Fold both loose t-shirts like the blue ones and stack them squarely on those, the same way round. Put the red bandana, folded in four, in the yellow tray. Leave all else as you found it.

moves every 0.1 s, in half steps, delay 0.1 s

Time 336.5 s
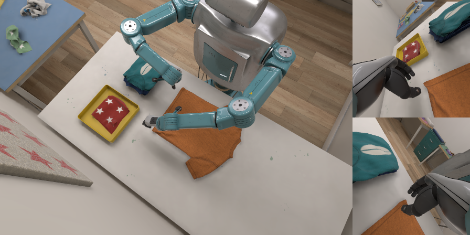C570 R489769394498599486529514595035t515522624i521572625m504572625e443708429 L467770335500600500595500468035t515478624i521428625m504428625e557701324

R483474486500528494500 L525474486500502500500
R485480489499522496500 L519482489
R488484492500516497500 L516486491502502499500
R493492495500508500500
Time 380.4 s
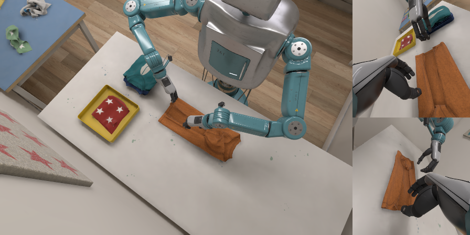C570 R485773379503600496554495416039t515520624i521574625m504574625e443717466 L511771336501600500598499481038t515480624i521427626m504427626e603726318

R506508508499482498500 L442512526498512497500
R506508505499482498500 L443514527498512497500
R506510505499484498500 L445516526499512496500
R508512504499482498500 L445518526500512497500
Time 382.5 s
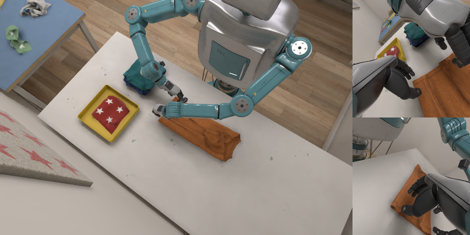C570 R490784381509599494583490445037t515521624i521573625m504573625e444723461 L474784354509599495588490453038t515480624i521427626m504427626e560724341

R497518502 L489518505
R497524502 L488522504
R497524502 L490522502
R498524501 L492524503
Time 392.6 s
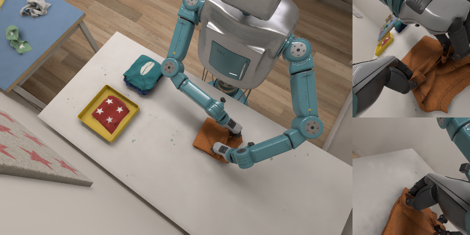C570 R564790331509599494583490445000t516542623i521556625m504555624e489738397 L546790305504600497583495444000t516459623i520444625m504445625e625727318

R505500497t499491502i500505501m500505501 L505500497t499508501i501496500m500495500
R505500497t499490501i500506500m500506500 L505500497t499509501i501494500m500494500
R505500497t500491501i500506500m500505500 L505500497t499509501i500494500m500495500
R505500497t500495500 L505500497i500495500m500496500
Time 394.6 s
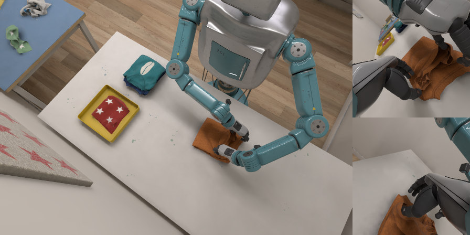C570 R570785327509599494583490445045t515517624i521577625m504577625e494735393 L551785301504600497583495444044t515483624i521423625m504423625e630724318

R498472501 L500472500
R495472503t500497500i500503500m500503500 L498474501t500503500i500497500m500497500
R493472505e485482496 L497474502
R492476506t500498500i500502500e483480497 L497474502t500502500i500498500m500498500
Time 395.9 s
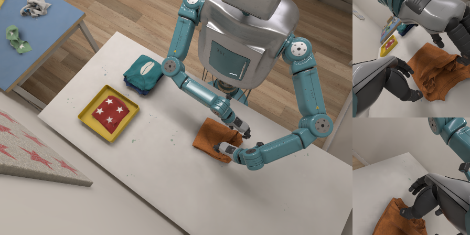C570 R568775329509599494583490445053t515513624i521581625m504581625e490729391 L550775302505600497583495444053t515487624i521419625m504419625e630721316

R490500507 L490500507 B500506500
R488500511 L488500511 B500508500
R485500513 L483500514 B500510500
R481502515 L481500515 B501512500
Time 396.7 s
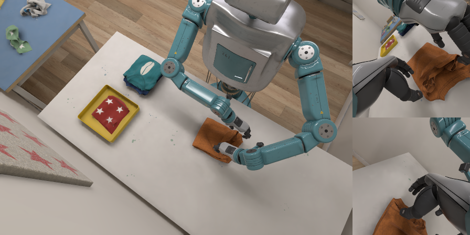C570 R568775329509599494583489445053t515513624i521581625m504581625e489730390 L550775302505600497583494445053t515487624i521419625m504419625e633721310

R475500520 L476500519 B501516500
R477500519 L477500519 B501515500
R476500519 L476500519 B500514500
R476500519 L476500519 B500514500
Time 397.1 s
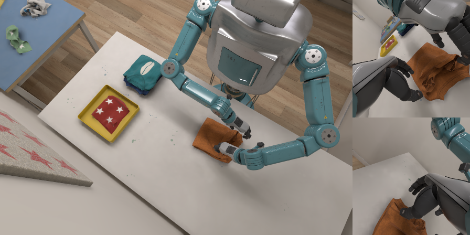C570 R569775329509599494583489445053t515513624i521581625m504581625e489731390 L551775301505600497583495445053t515487624i521419625m504419625e635722306

R478500518 L478500518 B501513500
R482500513 L482500513 B501512500
R484500511 L482500513 B501510501
R486500512 L486500512 B500509501
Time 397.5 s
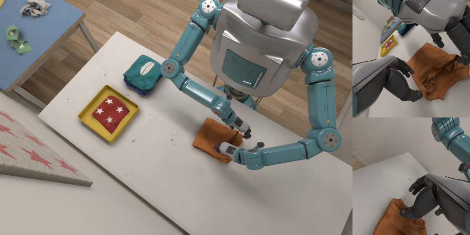C570 R569775328509599494583489445053t515513624i521581625m504581625e489731390 L551775301505600497583495445053t515487624i521419625m504419625e636723302

R490500510 L490500510 B500507500
R493500505 L493500505 B500504500
hold
hold
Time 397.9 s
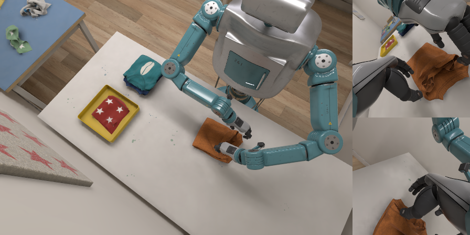C570 R569775329509599494583490445053t515513624i521581625m504581625e489731390 L551776301505600497583495445053t515487624i521419625m504419625e637723301

L498498501
R500500500
L500500500
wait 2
R503500498501498502500t500499500m500501500 L502500499501500502500t501501500i500499500m500499500
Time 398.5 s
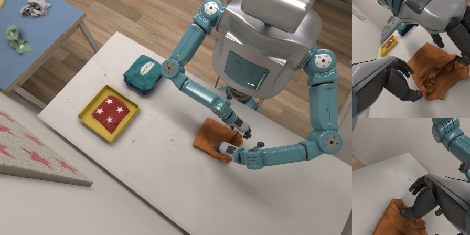C570 R569775329509599494583490445053t515513624i521581625m504581625e489731390 L551775302505600497583495445053t515487624i521419625m504419625e636723301

R505500497503496505500t500498500i500502500m500502500 L502502496502500503500t501503500i500498500m500498500
R507502493504494509500 L504506492505500507500
R509506492505494511500t500498500i500502500m500502500 L506508491507500510500i500498500m500498500
R510508490506492513500 L506512491507500510500t500502500i500497500m501498500
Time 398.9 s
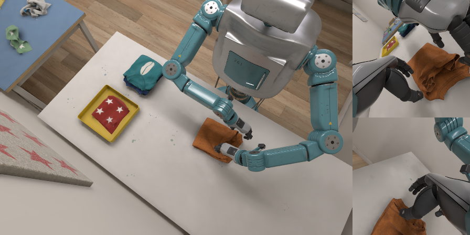C570 R570776327503600497585496448057t515511624i521583625m504583625e492729386 L552776300500600500583500444057t515490624i521417625m504417625e638725302

R510510490506490513500t500498500i500502500m500502500 L503516491507500510500t500502500
R509514492508490512500 L504520492508500512500t500503500i500497500m500497500
R507518495508492512500t500498500i500502500m501502500 L503520493506498513500
R507518495507492514500 L504522495506500513500t500504500i500497500m500496500
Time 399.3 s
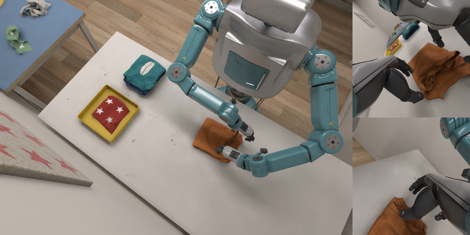C570 R571779326494600503588506454060t515509624i521585625m504585625e498727381 L552780299492600505583510445063t515492624i521414625m504414625e641728304

R505520497506490513500t500498500i500502500m500502500 L503524498507500510500t500502500i500498500m500498500
R503522498506492513500 L502524499506500508500t500502500i500498500m500498500
R502524499505494511500 L500528500
R500532500 L498532501501500502500t500501500
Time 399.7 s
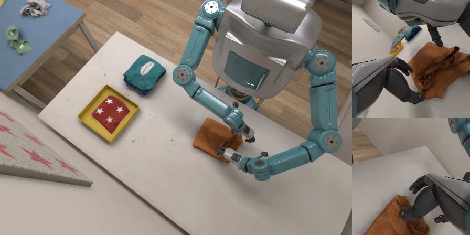C570 R572783326485599507590517460064t515508624i521586625m504586625e504726378 L552785299486599509582517445067t515494624i522412625m504412625e642732306

R500538500501498502500 L498532501
R498534501 L498526501
R498526501 L498520501
R498514501 L498510501
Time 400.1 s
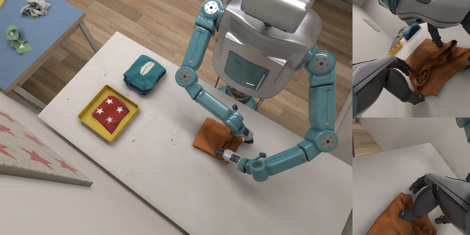C570 R572790326484598507590518461064t515508624i521586625m504586625e505729378 L552791299486598509582517446068t515495624i522412625m504411625e640735307

hold
hold
R500506500 L500504500
R500510500 L500508500
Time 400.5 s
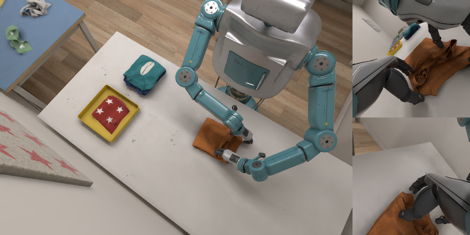C570 R572791326484598507590517460064t515507624i521586625m504586625e505730379 L552792299486599509582517446068t515495624i522411625m504411625e640735307

R500512500 L500512500
R500510500 L500512500
R500510500 L500512500
R500510500t501502500i500498500m500498500 L500510500t500498500i500502500m500502500
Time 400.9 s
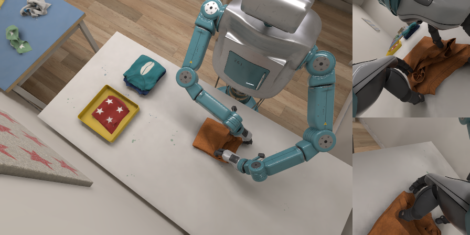C570 R572794326484598507590517460064t515507624i521586625m504586625e506731379 L552794299486599509582517446068t515495624i522411625m504411625e639736308

R498506501t501506500i500496500 L498506501501500502500t500494500i499505500
R497502502501500502500t501512500i500492500m500496500 L497504502t500488500i499509500m500504500
R494502502501500504500t501520498i499488499m500494499 L495504503502500503500t501480499i499513500m500506500
R496502501501500504500t501524496i499484498m500491499 L493504505t501475497i500516499m500510499
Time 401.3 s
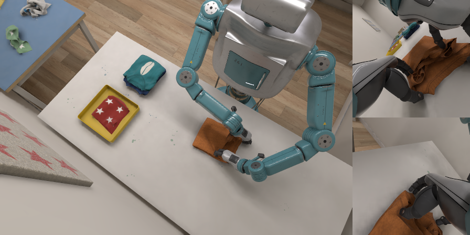C570 R571795326483598507590519461047t515519624i521578625m504582625e506731379 L551795299485598510582518446052t515485624i521420625m504415625e639737308

R496500501502500503500t501519496i500487498m500490499 L493502505502500503500t501478496i500515498m500511499
R494500502502500503500t501508499m500492500 L495500503502500503500t500489498m500510499
R496500501502500503500t500499501i500498500m500495500 L497502502502500503500t500498500i500505500m500508500
R497500502501500504500i500500501m500497501 L497502502502500503500t500503501
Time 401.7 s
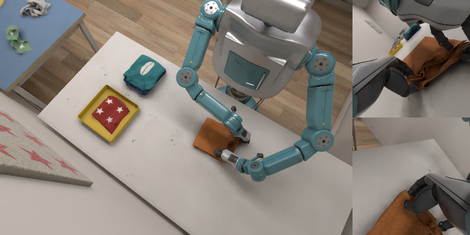C570 R570795327480598509589522461020t516534622i521566623m504572624e506730379 L550795300482598512581521446020t516466622i521434624m504427624e638738309

R497500502501500504500t499494502i500503502m500499501 L495502503503500505500t499506501i500498501m500501500
R495502503503500505500t499492502i500504502 L495502503503500505500t499508502i500495501m500499500
R494502502503500505500t499490502i500505501m500501500 L495500503503500505500t499510502i500493501m500498501
R496500501502500506500t500495501i500501500m500498500 L497500502503500505500t499506502i500496501m500502501
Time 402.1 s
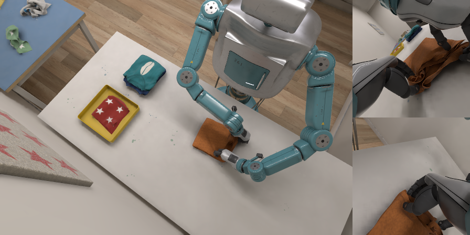C570 R569795327477597510589525461030t515526624i521570625m504571625e507730378 L549795301479597514581525447029t516473623i521431625m504428625e638739309

R496500501503500508500 L497502502503500505500t499505501
R497502502503500508500t500502500i500497500 L495504503505500507500t500501501i500502500
R496500501503500508500t500504500e511504498 L495506503505500507500t500498500
R494500502504500509500t501513497i500493498m500497499e513506498 L495506503506500508500t501488498i500508499m500504499
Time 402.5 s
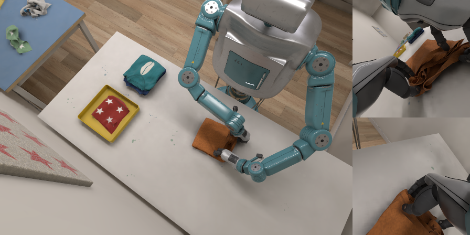C570 R568795328472595512587531462028t515526624i521568625m504569625e508729377 L548794301475595517580530448028t515474624i521430625m504430625e638740310

R497502502505500511500t502521494i500487496m500493498 L496506505507500510500t501480495i500513497m500507498
R497502502505500511500t502521493i500487496m500492498 L496506505508500512500t502479493i500514496m500508497
R497502502506500513500i500490497 L497504502509500513500t501484495i500511497m500507498
R498502501507500514500t501512496m500496499e525500490 L497502502509502513500m500506499
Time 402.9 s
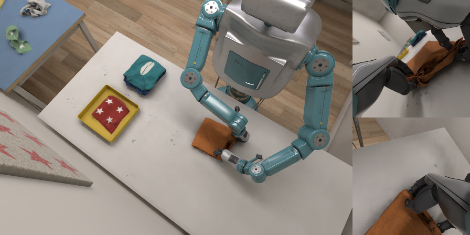C570 R567795328464592516584539463007t516539621i521560623m504563623e512729376 L547795302467592522577540449004t517458620i521440623m504437623e638743312

Ri499491498m500496499 L498502501506500508500i499509497e498504501
Rt501513496 Lt501489496i499511497m500505499
Rt501514495i499490497m501496499 Lt501491497i500510497
Ri500489497m501495499 Lt501490496
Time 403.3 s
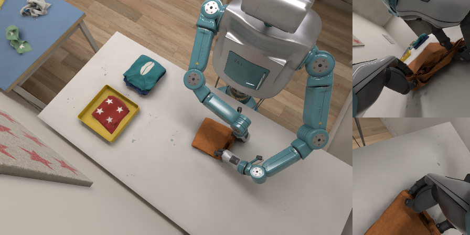C570 R566795328460590518583543464006t516540622i520560624m504561623e514729375 L547795303464590524575544450003t517458621i521440624m504440624e637743312

Rt501515494 Lt501487495i500512496m500506498
Ri500488496m500495499
Rt501516494m500495499
Ri499488496 Lt501486494i499513495
Rt501517493m500495498 Lm501506498
Rm500494498
Ri499487496
hold
Rt502518493
Rt502519493i500487495m500494498
hold
Ri499486495
Rt501520492
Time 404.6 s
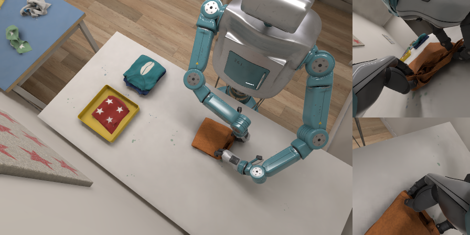C570 R566795328460590518583543464005t516539623i521559625m504559624e514729375 L547795303464590524575544450002t517458621i522440625m504441624e637743312

R498496501m501493498 L498496501
R496490501499500498500 L497490502499500498500
R494482502498502497500m500493497 L494482502498500497500
R493474505497502495500t502521492m500493497 L492476503495500496500
R493470505498502494500i500486495 L493470505495500493500
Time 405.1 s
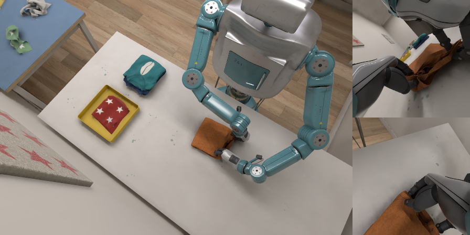C570 R566792329462591517583542463005t516538623i520558625m504558625e510728376 L546792303465591523576542450002t517458621i522440625m504441624e638742311

R493470505498504494500t502521491i500485494 L493468505495500493500
R493470505497504492500t502521491 L492470506497500495500
R492470506497502492500m500492497 L492470506497500495500
R492470506498502494500 L493468505497502495500
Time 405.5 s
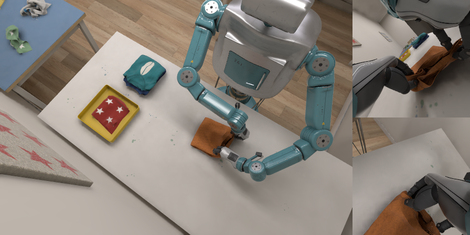C570 R564786330467593516584537460004t516539624i520558625m504558625e505726377 L544786304469593520578537449002t517458621i522440625m504441624e639738309

R493470505497504495500 L493468505497502495500
R492470503497504495500t502522491 L493470505497500495500
R493470505498502494500m501492496 L491470504495500493500
R493470505498502494500 L492470506495500493500i499513495
